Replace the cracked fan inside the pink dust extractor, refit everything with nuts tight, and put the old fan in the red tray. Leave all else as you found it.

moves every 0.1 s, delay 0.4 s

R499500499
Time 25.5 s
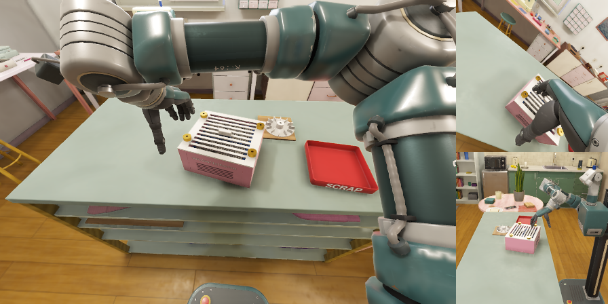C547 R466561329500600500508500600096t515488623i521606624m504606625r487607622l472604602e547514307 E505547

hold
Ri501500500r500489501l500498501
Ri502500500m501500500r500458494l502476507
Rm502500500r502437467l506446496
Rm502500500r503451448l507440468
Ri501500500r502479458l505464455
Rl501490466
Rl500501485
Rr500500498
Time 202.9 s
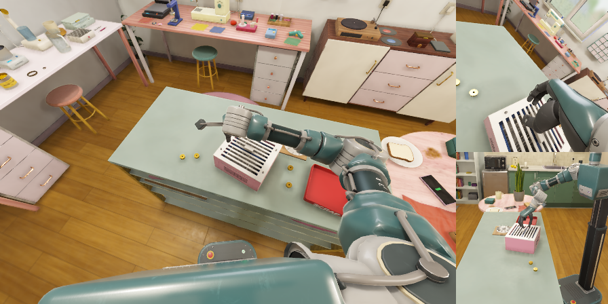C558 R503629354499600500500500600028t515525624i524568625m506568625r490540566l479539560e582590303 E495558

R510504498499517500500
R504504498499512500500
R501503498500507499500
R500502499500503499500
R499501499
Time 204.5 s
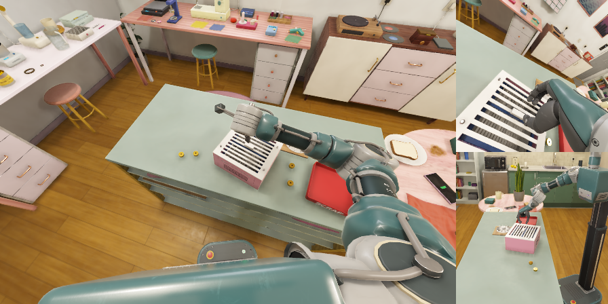C558 R523629351500600500556500583028t515525624i524568625m506569625r490540566l479539560e585591300 E495558

hold
hold
hold
hold
R499505499t500502500i500498500m500497500
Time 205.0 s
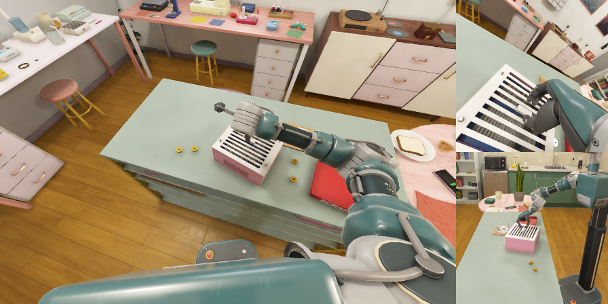C558 R523627351500600500556500583028t515525624i524568625m506569625r490540566l479539560e585590300 E495558

R498510498t500504500i500496500m500496500
R498512498i500496500m500495500
R499510499t500504500i500496500m500495500
R499507499t500503500i500496500m500495500
R499504499t500503500i500496500m500495500
R499502499t500503500i500496500m500495500
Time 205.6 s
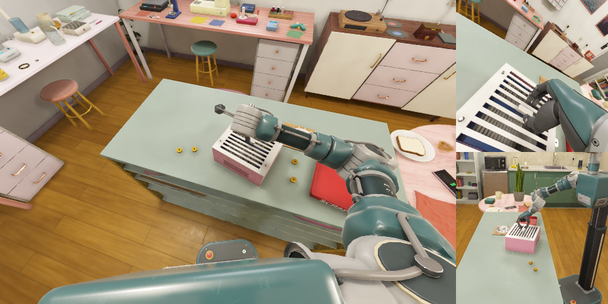C558 R523630351500600500556500583023t515528624i524566625m506565625r490540566l479539560e585592300 E495558

Rt500504500i500496500m500495500
Rt500499500i500496500m500501500
hold
Rt500506498i499498499m500496498r500500499
Rt501513496i499497498m500493497r500500497l500500497
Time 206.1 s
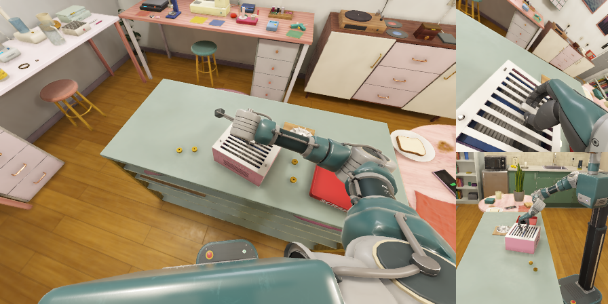C558 R523633351500600500556500583013t515531624i524560625m506559625r490540566l479539560e585593299 E495558

Rt501516495i499495498m499492497l501500497
Rt501515496i499494498r500500497
Rr500500497l501501497
Rm500492497r500500497
R499499499r500500497l500500498
R499497499r500500497l500500498
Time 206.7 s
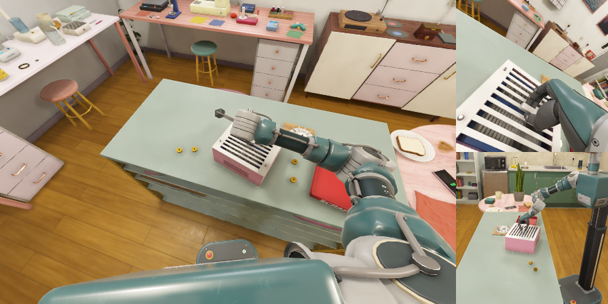C558 R523633351500600500556500583010t515533624i524558625m506558625r490540564l479539557e585593299 E495558

R499495499
R499493499
R499493499r500501498l500501498
R499493499
R499492499
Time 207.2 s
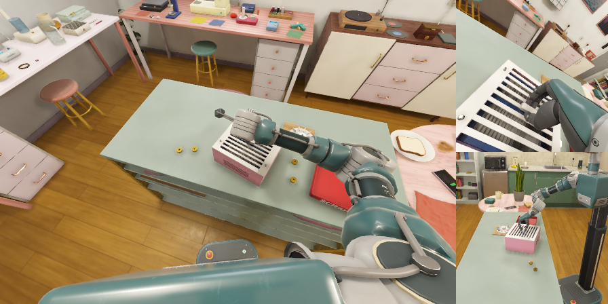C558 R523632351500600500556500583010t515533624i524558625m507558625r490540559l479540553e585593299 E495558

R499491499r499501499l500501499
R499492499
R499494499
R499495499r500502500
hold
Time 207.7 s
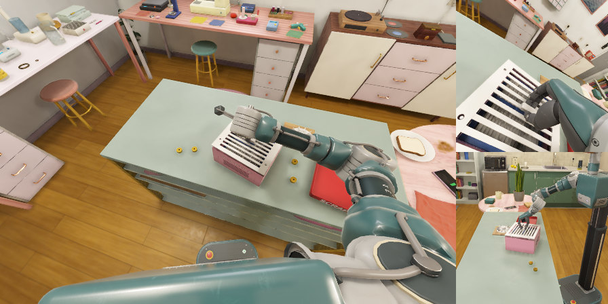C558 R523629351500600500556500583010t515533624i524558625m507558626r491541557l479541551e585592300 E495558

hold
hold
R500494499
R502489499
R507486500
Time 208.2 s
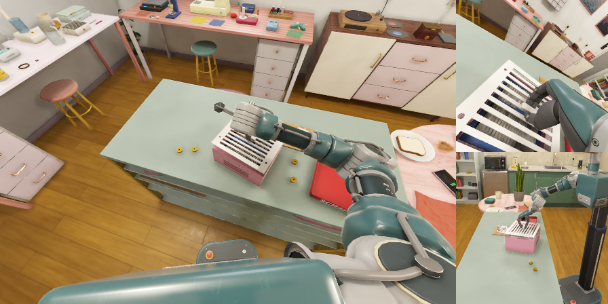C558 R523627351500600500556500583010t515533624i524558625m507558626r490543556l478542551e585591300 E495558

R513486500
R520488501e519488493
R526491502e523487489
R533494503e527487483
R539497504e529486478
R546500505e532483473
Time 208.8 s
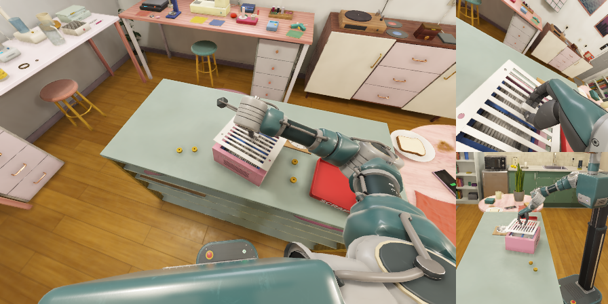C558 R527621352500600500556500583010t515533624i524558625m507558626r490543556l478542551e590587299 E495558

R551502505e533480469
R556503506
R559504507
R560505506
R561504506
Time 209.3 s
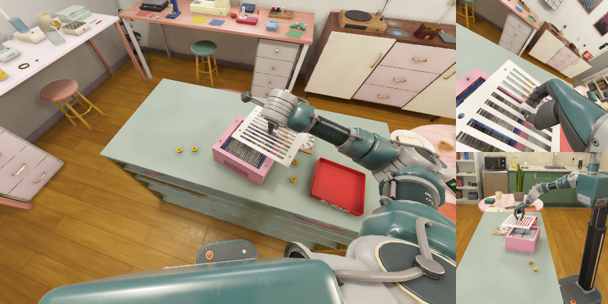C558 R548620354500600499556501583010t515533624i524558625m507558626r490543556l478542551e605579287 E495558

R561504506
R560504507501501499500
R560505506
R560504507
R560504506
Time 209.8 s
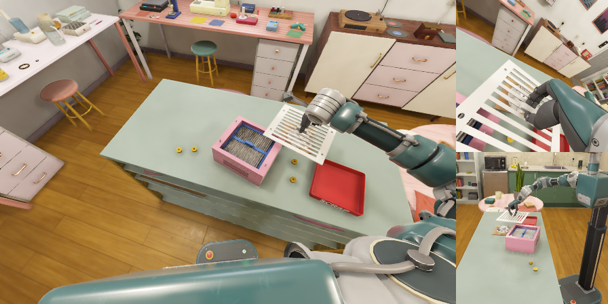C558 R580623358500600499556501583010t515533624i524558625m507558626r490543556l478542551e617568270 E495558

R558504506
R550504505m499491496r500500499
R541503504
R534504503
R531506503
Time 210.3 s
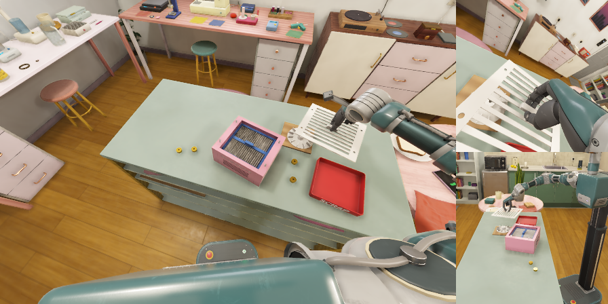C558 R613626362500600500557500582010t515533624i524558625m507558626r490543556l478542551e621561262 E495558

R528508502
R525510502
R523512501e497506509
R520514501
R518515502
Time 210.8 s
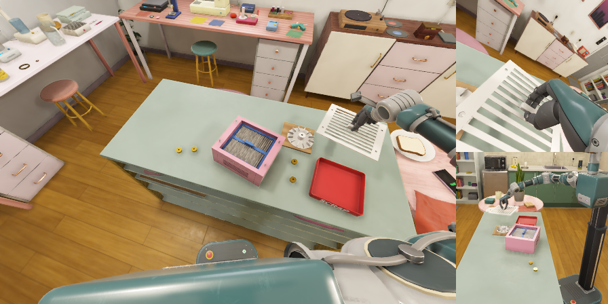C558 R634629365500600500557500582010t515533624i524558625m506558625r490543556l478542550e620562263 E495558

R516518501500501500500
R514522501
R511524500
R508527499
R506528499
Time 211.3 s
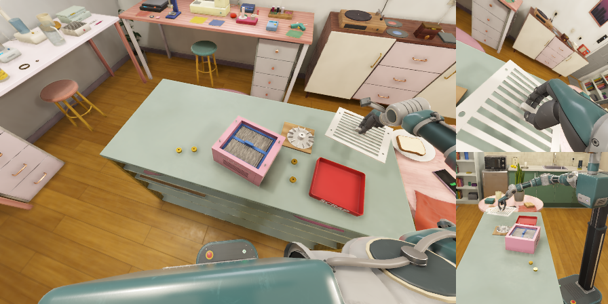C558 R645636366500600500557500582010t515533624i524558625m506558625r490543556l478542550e619565266 E495558

R503527499
R501524499
R499518499
R499511499
R498505498
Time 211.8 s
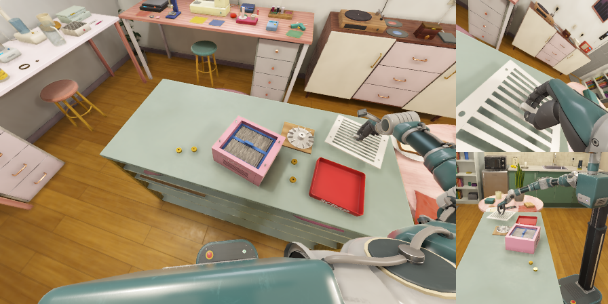C558 R651651367499600500558501582010t516533624i524558625m506558625r490543556l478542550e615573271 E495558

R498502498t500510497i499496499m500494497
Rt500503499i500499499m500498499
R498500498500499500500t500499500i500501500m500501500
Rt500499500i500501500m500501500
Rt500498500i500502500m500502500
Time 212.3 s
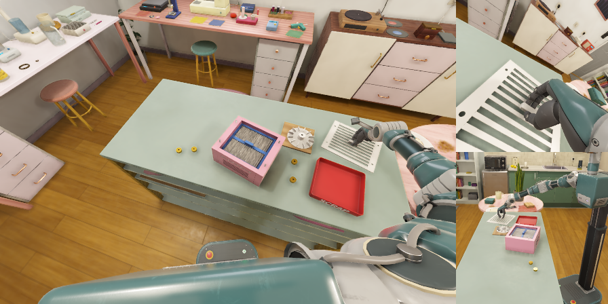C558 R652660367500600500558500582010t516533624i524558625m506558625r490543556l478542550e611579274 E495558

Rt500498500i500502500m500502500
Rt500494500i500506500m500507500r500499501l500499501
Rt500491500i500507500m500509500r500499502l501497503
R499499499t500491500i500506500r500498506l500499504
Rt500496500m500505500r500499504l500499503
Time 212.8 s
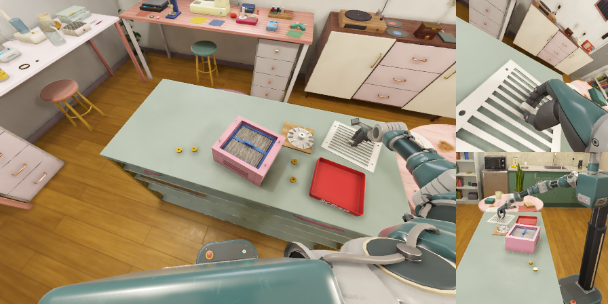C558 R652660367500600500557500582015t515531624i524561625m506560626r490543556l478542550e611579275 E495558

R498496499t500502500l500500505
R498491499m500503500r500500502
R498483498m500501500l501500504
R497475498m500499500r500500502
R494473498m500498500r500500502
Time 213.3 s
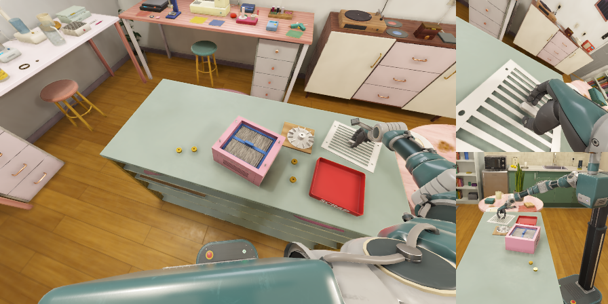C558 R652660367500600500557500582032t515522624i524568625m506569625r490541561l478540555e611579275 E495558

R491474498r500500502
R488477497r500500502
R484479496
R480481496
R477482496
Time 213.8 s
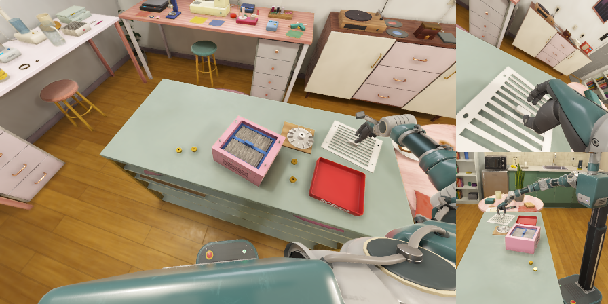C558 R650649367500600500557500582029t516524624i524568625m506569625r490541564l479539559e615573270 E495558

R472483496
R467485495
R464487494
R462489494
R459490494
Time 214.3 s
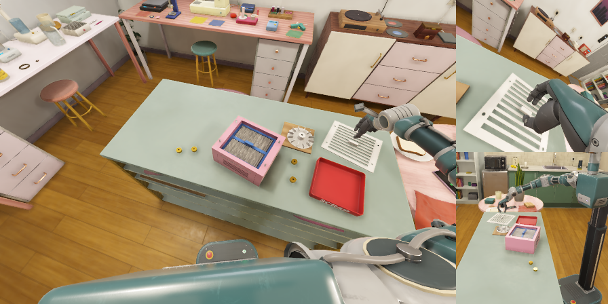C558 R639639365500600500557500582029t516524624i524568625m506569625r490541565l479539559e619566265 E495558

R453491494e500497502
R447491493
R443490492
R440491491
R439491492
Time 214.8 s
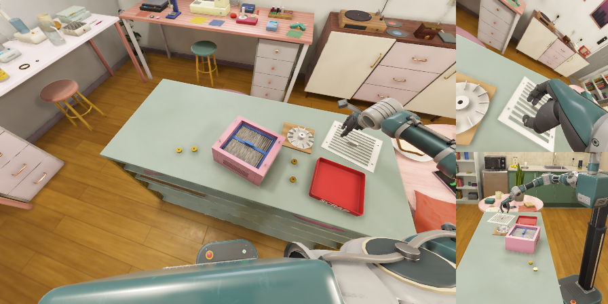C558 R621634363500600500557500582029t516524624i524568625m506569625r490541565l479539559e620564263 E495558

R440490492
R440490492
R440491492e487516523
R440491492
R440490492
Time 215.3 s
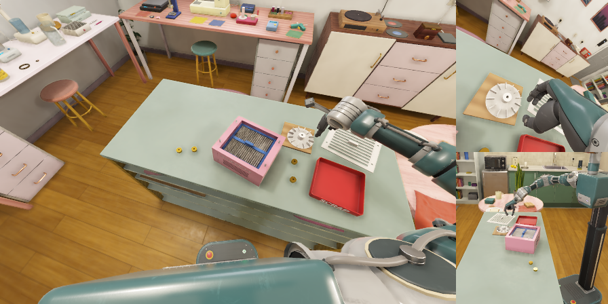C558 R588629359500600500557500582029t516524624i524568625m506569625r490541565l479539559e617568268 E495558

R440491491
R442491492
R446493492
R451495493e471513528
R457498494
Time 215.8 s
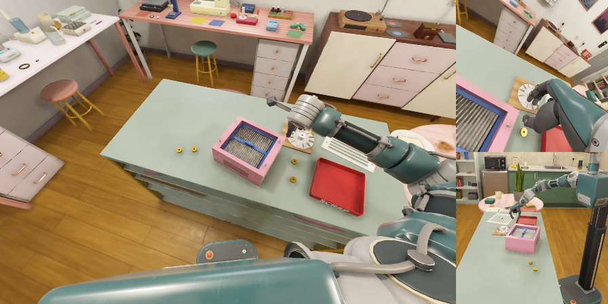C558 R556624355500600500557500582029t516524624i524568625m506569625r490541565l479539559e607579283 E495558

R463501495
R468504495
R474507495
R481510497
R488512498
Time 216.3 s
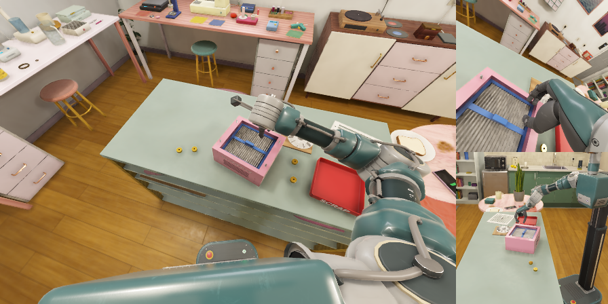C558 R532622352500600500557500582029t516524624i524568625m506569625r490541565l479539559e591587297 E495558

R495511498
R498508498
R499505499
R499503499
hold
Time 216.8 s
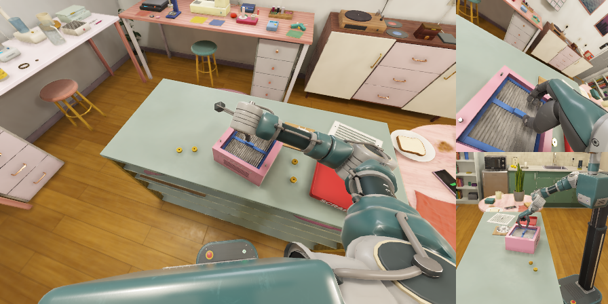C558 R523628351500600500557500582029t516524624i524568625m506569625r490541565l479539559e585592300 E495558

hold
hold
R499504499
R499509499t499502500i500498500m500498500
R499514499t499504500i500496500m500495500
R499515499500500501500t500504500i500496500
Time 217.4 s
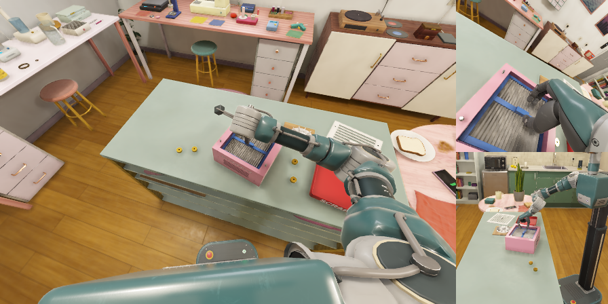C558 R523629351500600500557500582029t516524624i524568625m506569625r490541565l479539559e584593299 E495558

R499513498t500504500i500495500m500495500e502501497
R499509499t500504500i500495500m500495500
R499505499t500504500i500495500m500495500
R499503499t500504500i500495500m500495500
R499501499t500504500i500495500m500495500
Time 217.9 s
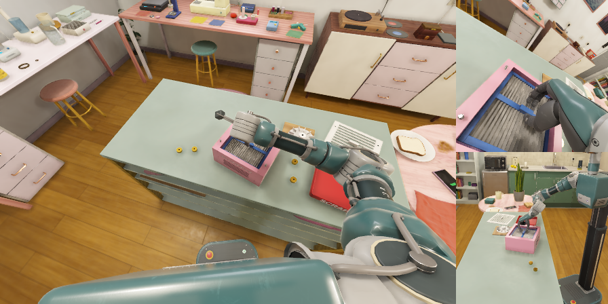C558 R523636351500600500557500582020t515529624i524564625m506563625r490541565l479539559e585595298 E495558

Rt500499500i500495500m499500500
Rt500502499i500499499m500499499
Rt501507498i499498499m500497499r500500499l500500499
Rt501512497i499497498m500495498r500500497l500500497
hold
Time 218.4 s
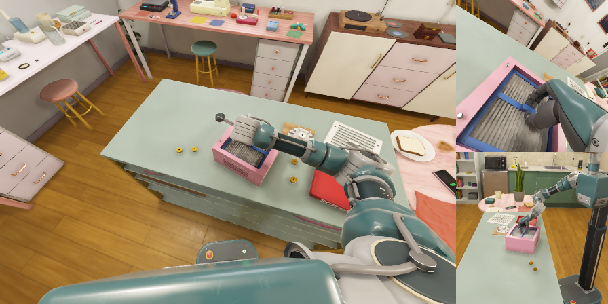C558 R523638351499600500557500582010t515532625i524557626m506558626r490541565l479539559e585595298 E495558

Ri499496499r500500497l501500497
Ri499495499m500495498r500500497
Rl501501498
Rr500500497l500500498
R499499499
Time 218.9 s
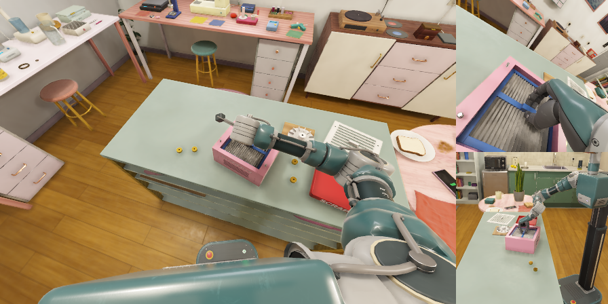C558 R523638351500600500557500582009t515534624i524557625m506558625r490541562l479539556e585595298 E495558

R499496499r499501497l500500498
R499492499
R499489499
R499488499r500501499l500501499
R499488499
R499488499
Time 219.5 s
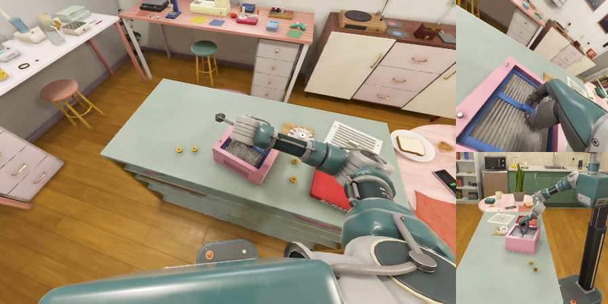C558 R523638351500600500557500582009t515534624i524557626m507557625r490541558l479540553e585595298 E495558

R499489499
R499490499
R499493499
R499495499
hold
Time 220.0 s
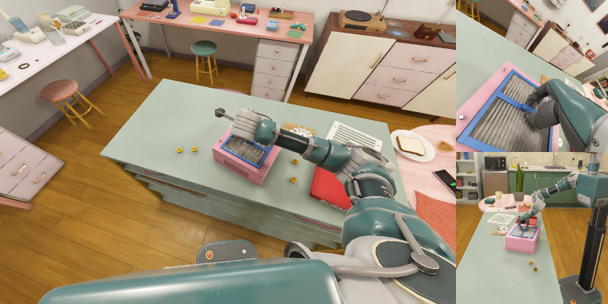C558 R523631351499600500557500582009t515534624i524557626m507558625r490542557l478541552e585593299 E495558

hold
hold
R500494499
R500488500
R501483502
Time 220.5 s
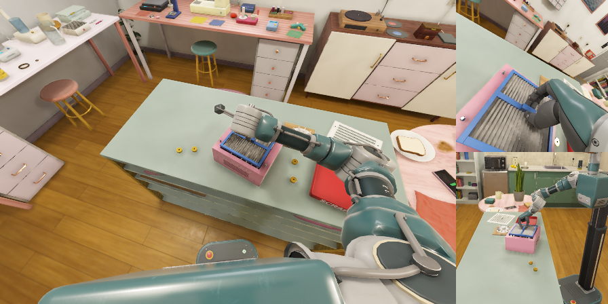C558 R523629351499600500557500582009t515534624i524557626m507558625r490542557l478541552e585593299 E495558

R502482505500499499500
R504483509
R506486513500499500500
R508489518500498500500e506488503
R510492522500498500500
R512495526500498500500
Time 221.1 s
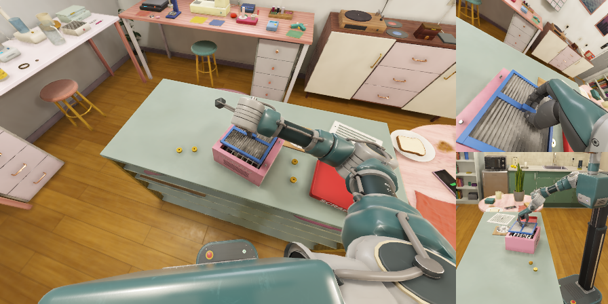C558 R524623353500600500556500583009t515534624i524557626m507558625r490542557l478541552e585590301 E495558

R514497530501498500500
R517499535501498500500
R519502539501498500500
R521504544501498500500
R522506547500498500500e495492508
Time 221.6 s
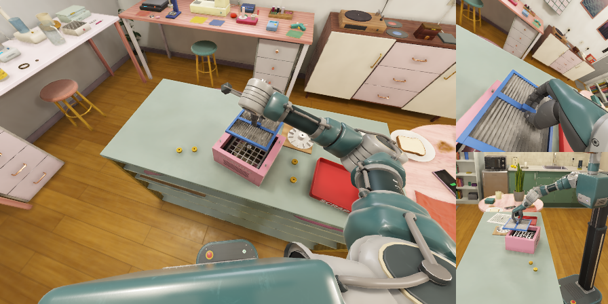C558 R529618365500600499554501584009t515534624i524557626m507558625r490542557l478541552e587585303 E495558

R520506543500498500500
R517505535501498499500
R512505525501498499500
R509506518501498500500t502509497m499494497r500501499l500501499
R506510514501498500500
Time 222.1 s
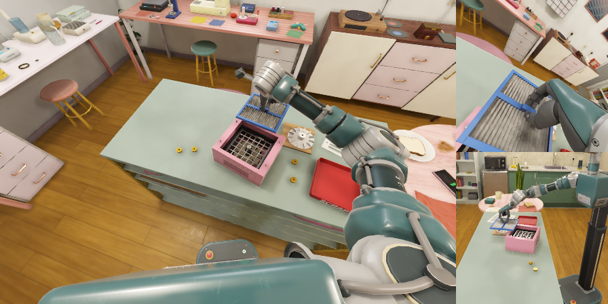C558 R541620388499600499550501586009t515534624i524557626m507558625r490542557l478541552e585581306 E495558

R505516513501498500500
R505522512501498500500
R505526510501498500500
R503531507500498500500
R502535505500498500500
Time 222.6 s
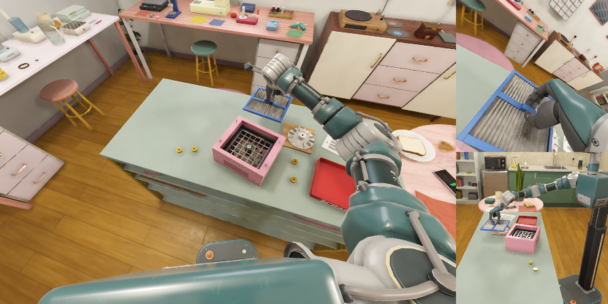C558 R547624400500600499547501588009t516533624i524557626m506557625r490543556l478542551e581581308 E495558

R501538504501498500500e490510500
R501540502
R501535500
R499528499t500509497m500496498
R499518499
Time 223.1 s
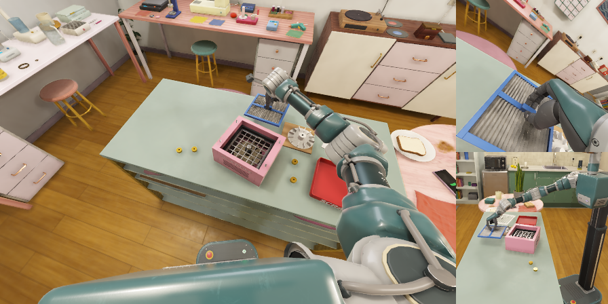C558 R549639405500600499544501590009t516533624i524557626m506557625r490543556l478542551e577585308 E495558

R499512498
R499507499
R499503499500499499500t500507499i500497499m499496499
R499500499t500502500i500499500m500499500
R499499499500499500500t500499500i500501500m500501500
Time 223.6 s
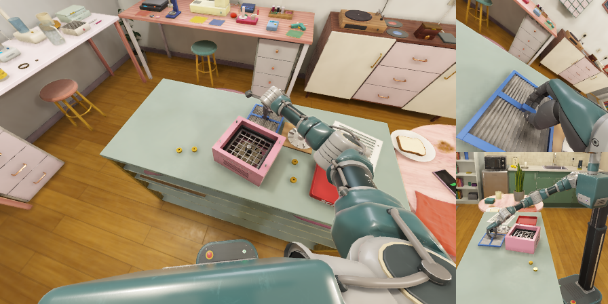C558 R550657406499600500543500590009t516533624i524557626m506557625r490543556l478542551e572591308 E495558

Ri500502500m500502500
Rt500499500i500502500m500502500
Rt500498500i500503500m500503500
Rt500494500i500507500m500507500r500499502l500499501
Rt500493500i500509500m500509500
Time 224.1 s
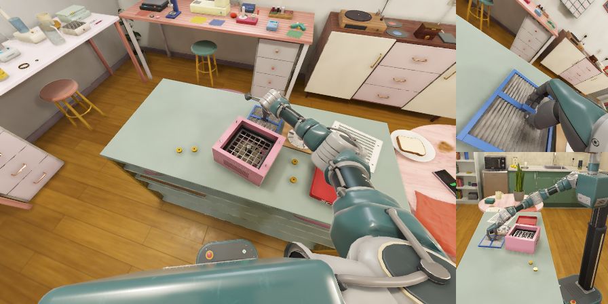C558 R550658406500600500542500591011t515532624i524558626m506558625r490543556l478542551e571592308 E495558

Rt500496500r500498506l501498505
Rr500499504l501499503
R500498498l501499505
R500493498r500500502l500499504
R499486498l500499504
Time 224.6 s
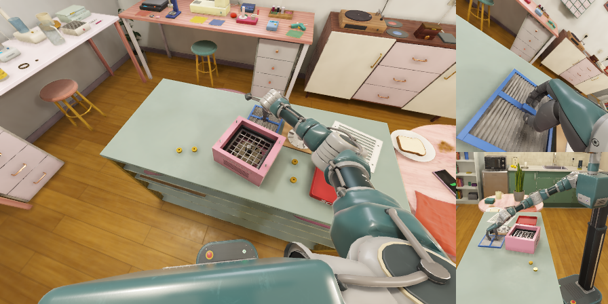C558 R550659406500600500542500591026t515526624i524567626m506567625r490542558l478541552e571592308 E495558

R499477498r500500502
R498471497r500500502
R497470494r500500502
R496471491r500500502e512490499
R494473488e512490499
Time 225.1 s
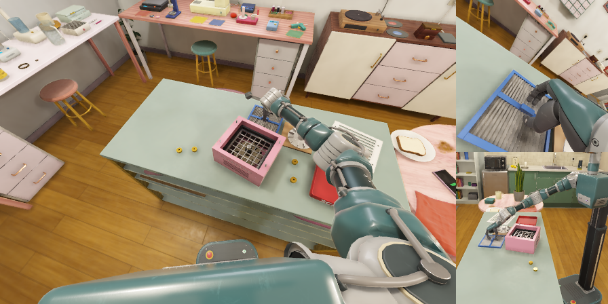C558 R550655406500600500542500591029t515525624i524569626m506569625r490541563l478539559e574590308 E495558

R493476485t500498500i500502500m500502500
R491480482
R490481481
R488483478
R487485474
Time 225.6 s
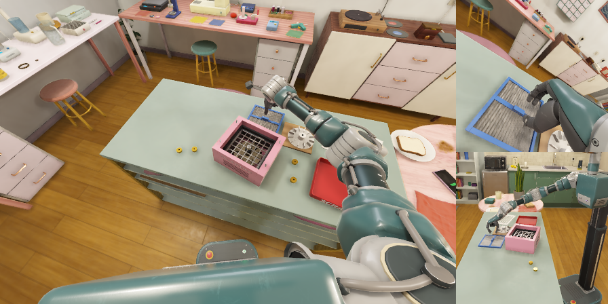C558 R548640402500600500542500591029t515525624i524569626m506569625r490541565l478539559e580586306 E495558

R486487470
R484488468
R483490467e508499494
R482492464e508500494
R478492457e507503493
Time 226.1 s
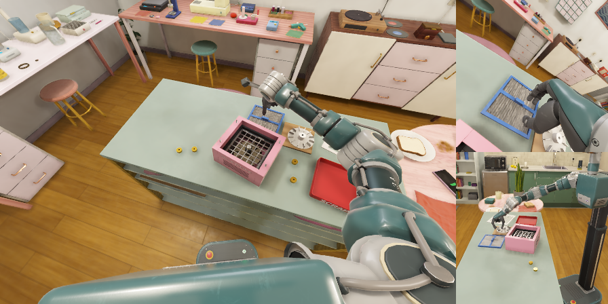C558 R543632392500600500542500591032t515523624i524571626m506571625r490541566l478539559e585585304 E495558

R475493450e504505493
R475494450500501500500e501507494
R478498454e499508496
R482502465
R487505475
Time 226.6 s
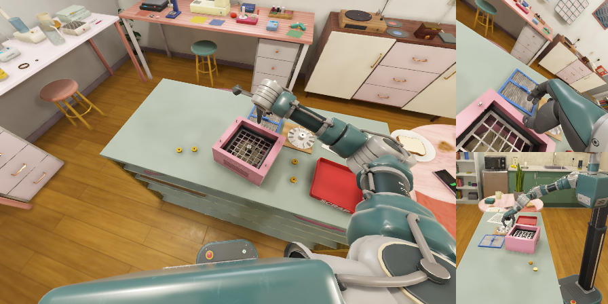C558 R534627373500600500542500591032t515523624i524571626m506571625r490541566l478539559e590586300 E495558

R491507485
R495508492
R498507497
R499504499
hold
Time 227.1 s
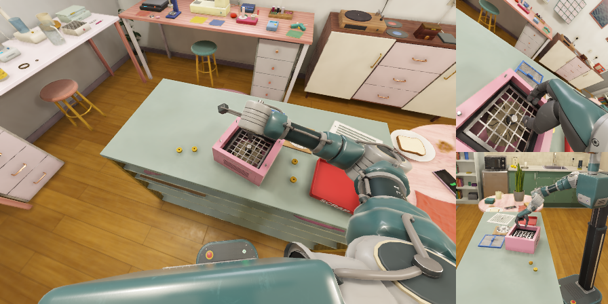C558 R523627352500600501543499590032t515523624i524571626m506571625r490541566l478539559e589590298 E495558

R499500499
hold
hold
R499504499
R499510499
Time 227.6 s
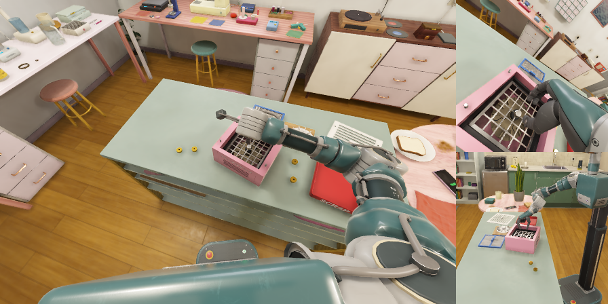C558 R523629351500600500543500590032t515523624i524571626m506571625r490541566l478539559e589591297 E495558

R499519499
R499525499t500503500i500496500m500497500
R499524499t500505500i500494500m500495500
R499520499t500505500i500493500m500495500e501503496
R499514499t500505500i500493500m500495500
R499509499500500500500t500504500i500493500m500495500
R499505498t500504500i500493500m500495500
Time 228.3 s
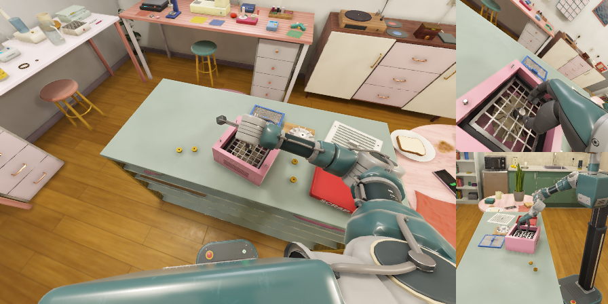C558 R523638351500600500543500591029t515525624i524568626m506569625r490541566l478539559e588595295 E495558

R499503499t500501500i500493500m500494500
Rt500499500i499498499m500494500
Ri499499499m500494500
Rt500506499i499495499m500499499
Rt501511497i499494498r500500498l501501498
